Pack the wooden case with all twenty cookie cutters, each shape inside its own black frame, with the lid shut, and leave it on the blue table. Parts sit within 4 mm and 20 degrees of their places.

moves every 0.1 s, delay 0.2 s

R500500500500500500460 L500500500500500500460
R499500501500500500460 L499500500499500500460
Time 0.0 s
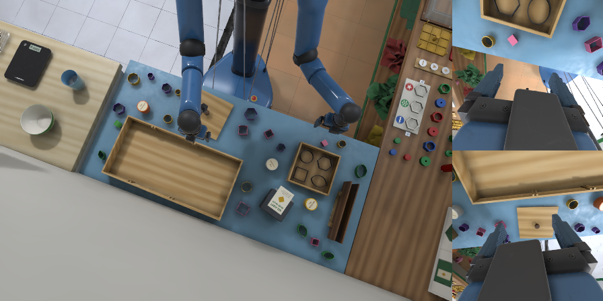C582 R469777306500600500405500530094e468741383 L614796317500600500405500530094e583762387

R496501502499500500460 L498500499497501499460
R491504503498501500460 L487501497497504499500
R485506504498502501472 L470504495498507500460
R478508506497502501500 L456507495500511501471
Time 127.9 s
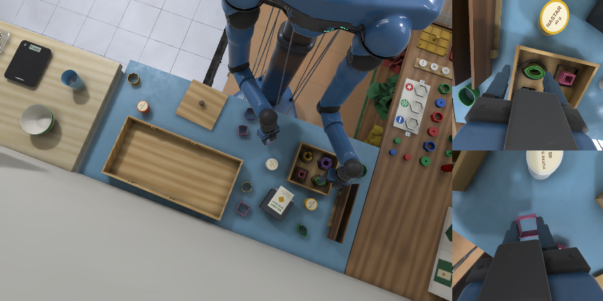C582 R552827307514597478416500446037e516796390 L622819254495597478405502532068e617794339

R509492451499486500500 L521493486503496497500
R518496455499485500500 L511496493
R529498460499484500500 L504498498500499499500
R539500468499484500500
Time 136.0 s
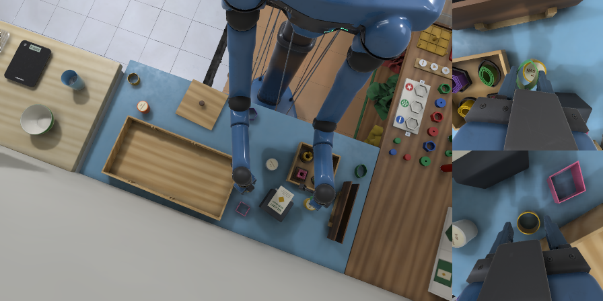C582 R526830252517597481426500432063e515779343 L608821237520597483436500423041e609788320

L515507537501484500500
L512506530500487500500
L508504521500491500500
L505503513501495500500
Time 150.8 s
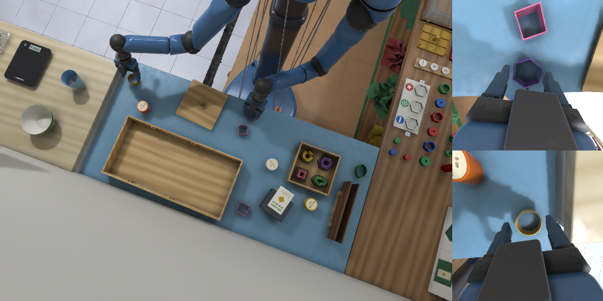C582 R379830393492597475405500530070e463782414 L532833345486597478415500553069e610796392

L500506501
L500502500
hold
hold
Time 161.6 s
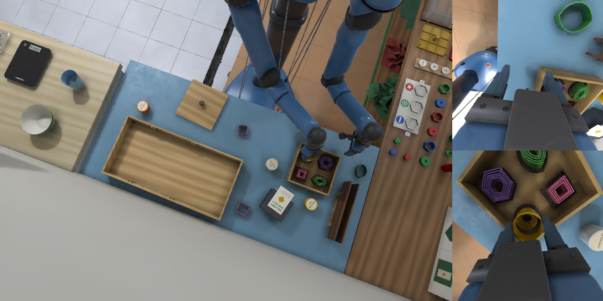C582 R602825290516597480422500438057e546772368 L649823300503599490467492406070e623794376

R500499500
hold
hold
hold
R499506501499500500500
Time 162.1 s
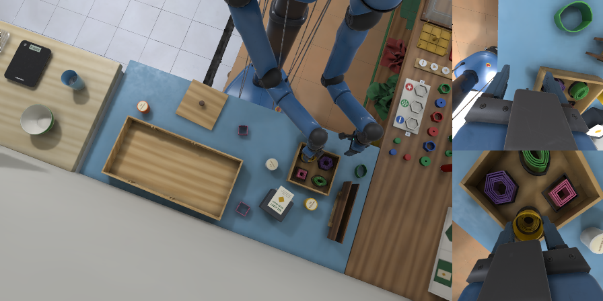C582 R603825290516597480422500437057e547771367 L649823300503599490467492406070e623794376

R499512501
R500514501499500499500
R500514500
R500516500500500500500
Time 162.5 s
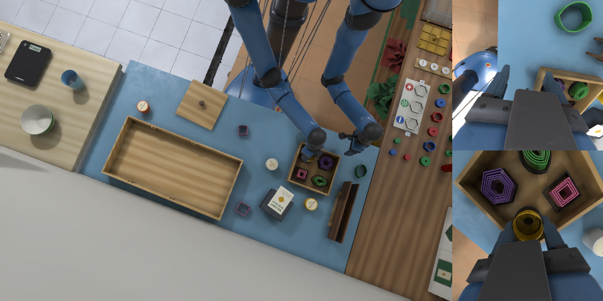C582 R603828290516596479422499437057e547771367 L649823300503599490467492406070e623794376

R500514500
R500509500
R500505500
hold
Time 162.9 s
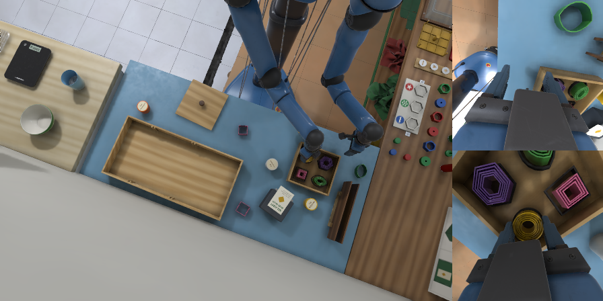C582 R603835290516596479422500437057e547771367 L649823300503599490467492406070e623794376

hold
R500501500500500500513
hold
hold
hold
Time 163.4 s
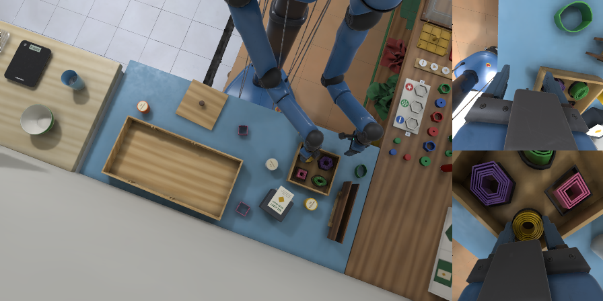C582 R603835290516596479422500437057e547771367 L649823300503599490467492406070e623794376

R500498500
R499494501
R499487501 L499499500500500500487
R497476500500501500500 L495500501500501500500
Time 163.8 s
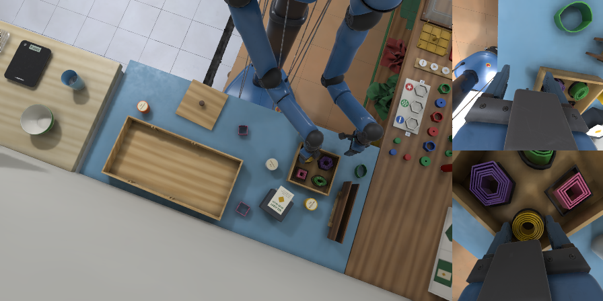C582 R603835290516596479422500437070e547771367 L649823300503599490467492406070e623794376

R491469499500502500500 L488501502500503500500
R472476498501505501500 L477501505499507500500
R453487497503509502500 L466501506499510500500
R444494497503511502500 L456502508500513500500
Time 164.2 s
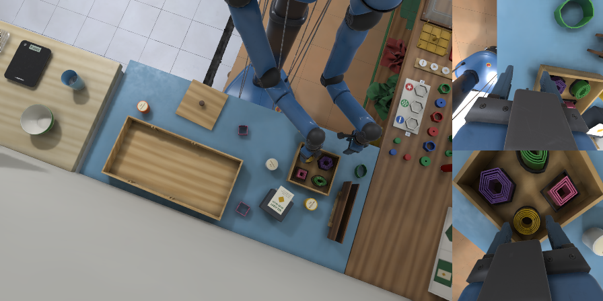C582 R601826290516596479421500438070e546772368 L647823300503600490465492407057e622794377

R443496497503511501500 L449502509500515500500
R443497497503511502500 L447503510501515500500
R444496497503511502500 L447504511501515500500
R445497497503511502500 L447504510501516501500
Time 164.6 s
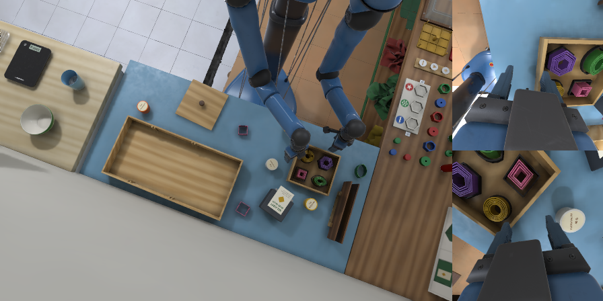C582 R578822288511597480413500451070e536778370 L628824304501599489448491415057e618795383

R444497497503511502500 L447504510501516501500
R444496497504511501500 L447503510501515500500
R444496497504511501500 L446503510501515500500
R444498497503511501500 L446503510502516501500
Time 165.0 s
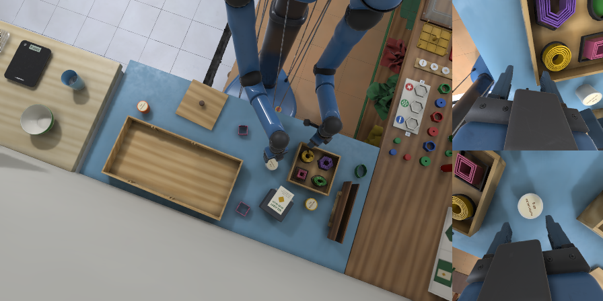C582 R554820287506598483406500466070e526781371 L605826308499600491429493430057e615796388

R444499497503511501500 L447503510502516501500
R445499497503511501500 L447503510502516500500
R445499497503511501500 L447503511502515500500
R445500497503511501500 L446503510502515499500
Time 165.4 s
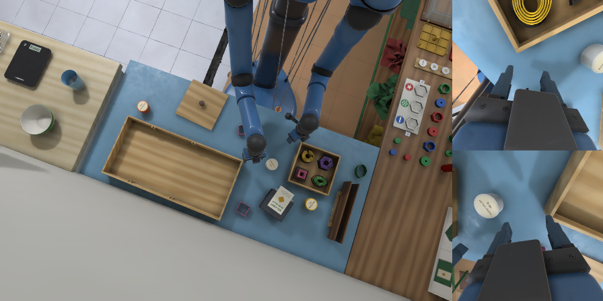C582 R529819286503599488402501482070e517782370 L581827313498600493414495448057e612796386

R445500497503511501500 L447503510503516499500
R444500497503511501500 L447503510502516500500
R445501497503511500500 L447503510501516500500
R446502497503511500500 L447503510501515500500
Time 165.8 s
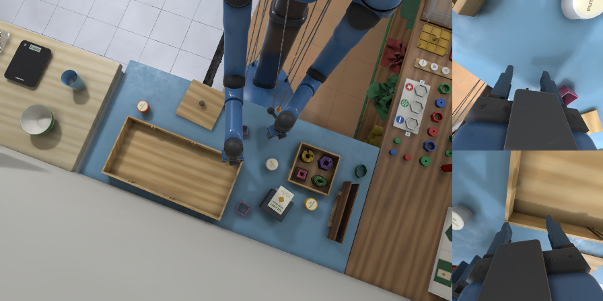C582 R504819285500600492400500499070e508780367 L558829318499600497405498470057e605794380

R447504497503511500500 L448502509501515500500
R453505498503509500500 L454502508501514500500
R461506498502508500500 L462502507501511500500
R473504499501506500500 L473501505501507500500
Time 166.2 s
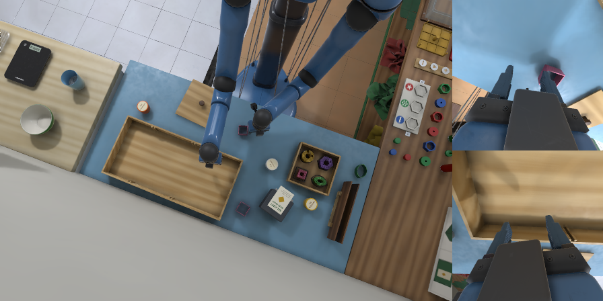C582 R480820283500600497401500516070e498775362 L535830322500600499400499493057e593791375

R484502500501503500500 L484500503500504500500
R493500500 L494500501500502501500
R499500500500500501500 L499499500500501501500
hold
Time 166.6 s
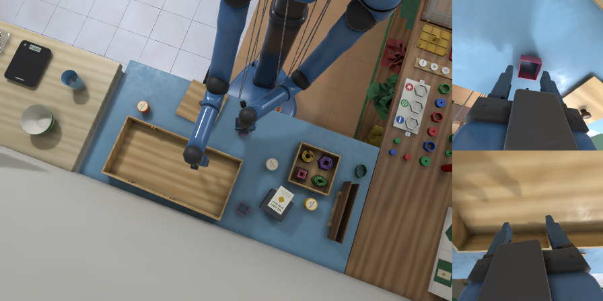C582 R467823283501600500403501525070e491771359 L522831325501600500400501505057e585787372

hold
hold
hold
L500504500
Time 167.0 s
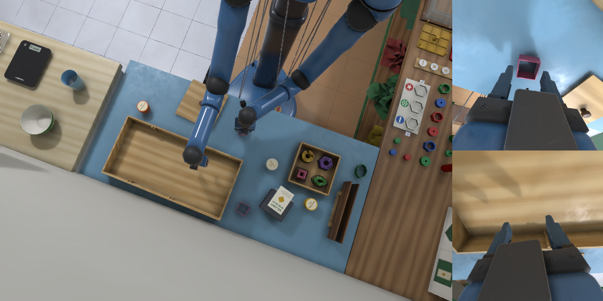C582 R467823283500600500403500525070e491771358 L522831325500600500400500506057e585787372

L500510500
L500514501
L500515500
R500499500 L500511500
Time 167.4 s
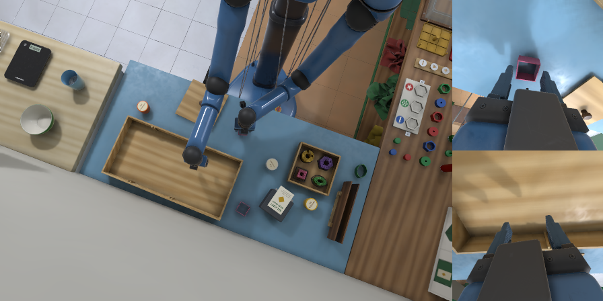C582 R467823283500600500403500525070e491771358 L522833325500600500400500506057e585788372

L500505500
L500502501
hold
hold
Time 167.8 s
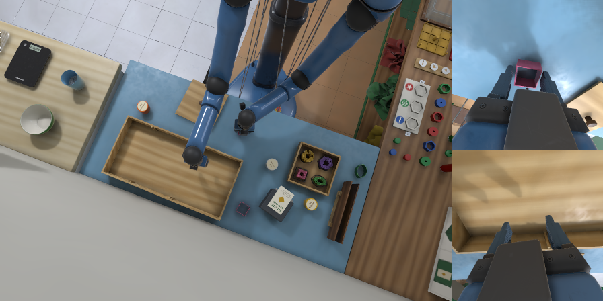C582 R467822283500600500403500525070e491771358 L522838325500600500400500506057e586788372

L500499500500500500460
L500499500500500500460
L500500500500500500460
L500500500
L500500500500500500460
L500499500500500500490
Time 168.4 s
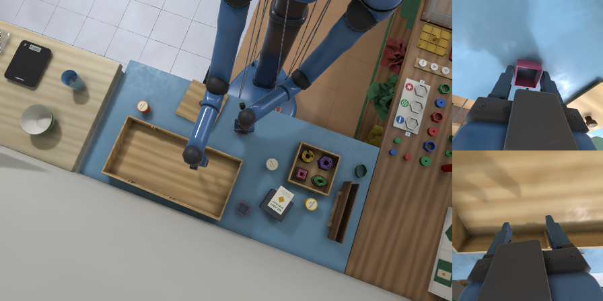C582 R467822283500600500403500525070e491771358 L522838325500600500400500506050e586788372

L500498500500500500490
R500496500 L500493500500500500490
R500491500 L500486500
R500489500 L500475500
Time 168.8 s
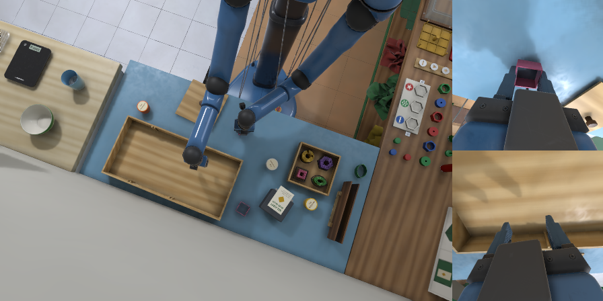C582 R467822283500600500403500525070e491771358 L522838325500600500400500506045e586788372

R500490500 L500467500
R501494500 L500472500499500500500
L501482501
R500499500 L501491501500500500500
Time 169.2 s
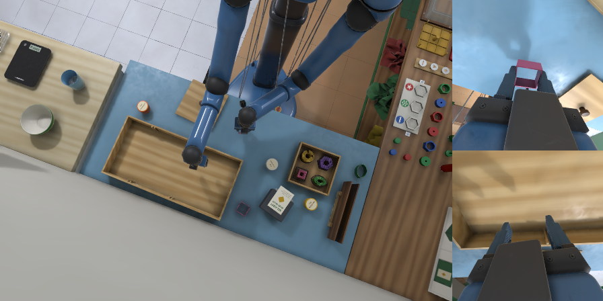C582 R467819283500600500403500525070e491770358 L522828325499600500400500506044e584787371

L500497500
hold
hold
hold
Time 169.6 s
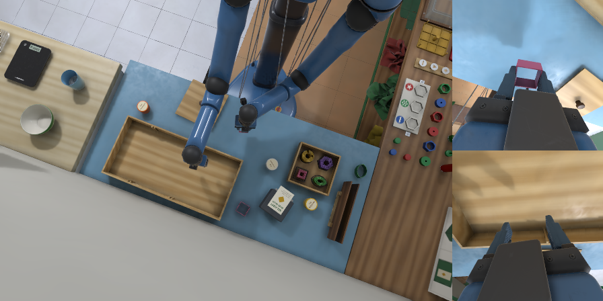C582 R467818283500600500403500525070e491770358 L522823325499600499400499506044e584787371

B502507503
B506519508
B511532513
B514543518
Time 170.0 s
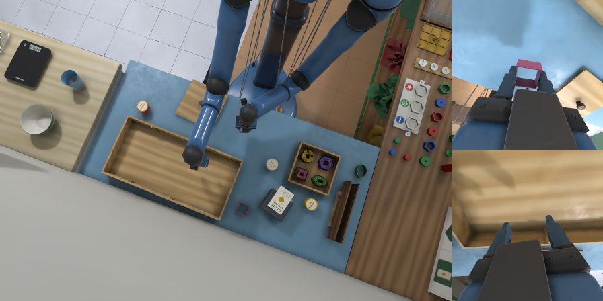C582 R469818281500600500403500524070e492770357 L524823324500600499400500506044e585787371

B517552521
B518556523
B518557524
B517554523
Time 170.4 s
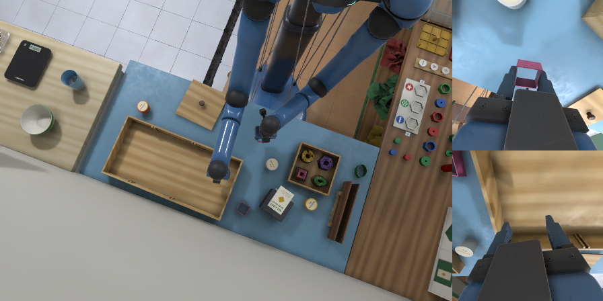C582 R496818265500600500402500519070e512770344 L549823310500600499400500500044e604787362

B516548520
B513539516
B509528512
B505515507
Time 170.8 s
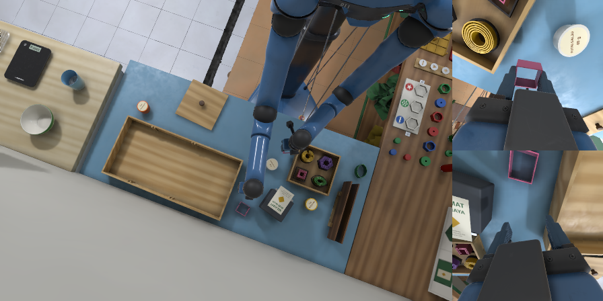C582 R529818249499600500401499512070e540770328 L578823298499600499400499493044e630787352

L496499502
R495500503
hold
hold
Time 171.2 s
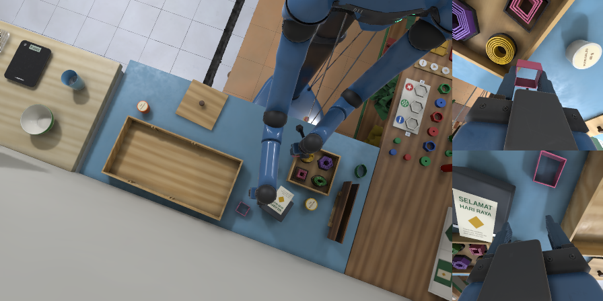C582 R537818245499600500401499511070e550770323 L585823295499600499400499492044e639787350

hold
hold
hold
hold
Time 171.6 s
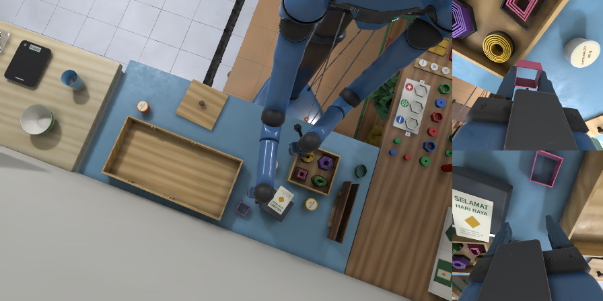C582 R536818245500600500401500511070e549770323 L585823295500600499400499492044e639787350

hold
hold
R499499498499502500494 L502499496500502500500
R497499494498504500500 L505499490500505500500
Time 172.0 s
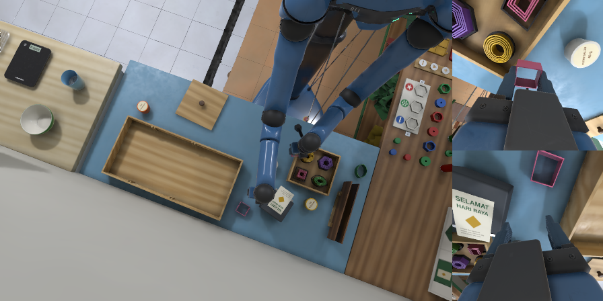C582 R536818245500600500401500511070e549770323 L584823295500600499400500492044e639787350

R492500489496506501500 L507499481500509500500
R487500485494509501500 L509500472500513500500
R483501480492513502500 L511502466500516500500
R481503477491515502500 L511504463500518500500
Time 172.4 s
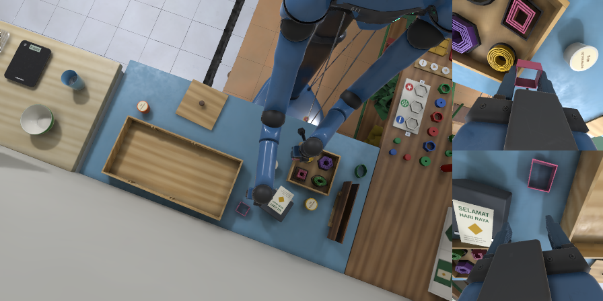C582 R534818242499600496402500518067e549770323 L587823289499600499400500502044e639786347

R480505476491516503500 L511505465500517499500
R480508477491515504500 L511505470499515499500
R483518481493513504500 L508503479499511500500
R487524486495510503500 L505501488500506500500
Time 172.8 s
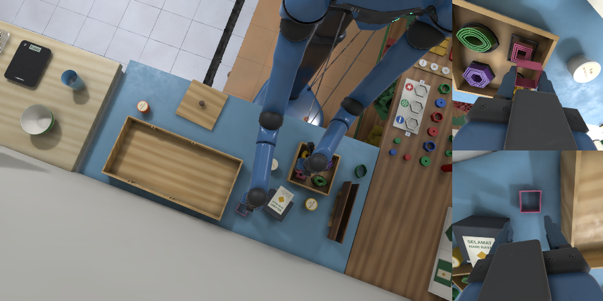C582 R525820232493598484408500540064e546766320 L591825273500600500404500528044e638781338

R492521492496506502500 L502500494500503500500
R495514496497503501500
R498507499
hold
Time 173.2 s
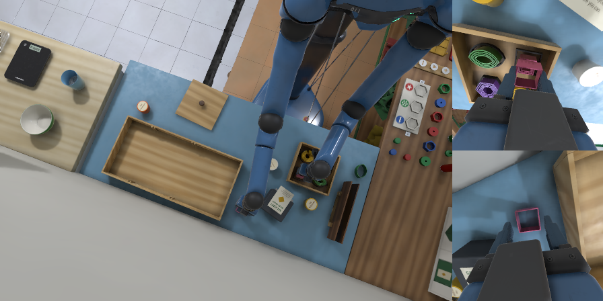C582 R520829226487597478414500551064e545762316 L593825268500600500407500536044e637779334

hold
hold
hold
R501500499
hold
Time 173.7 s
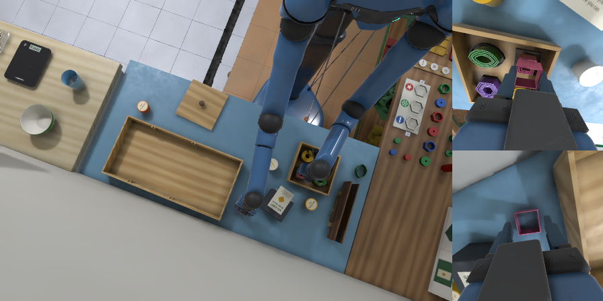C582 R520830226487597478414500552064e545762316 L593825268500600500407500536044e637779334

hold
hold
R500504501500501500500 L501506500
R500509501 L502512500
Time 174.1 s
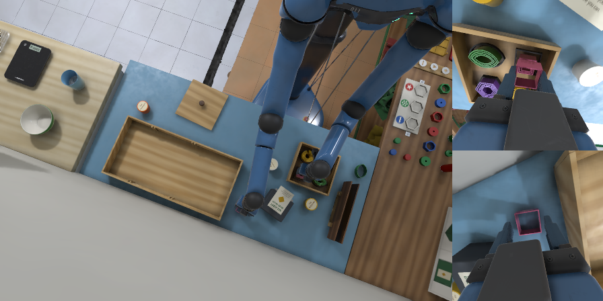C582 R520830226487597478414500552064e545762316 L593825268500600500407500536044e637779334

R500513501 L501515500
R500515500 L500515500
R500511500 L500515500
R500505500 L500514500
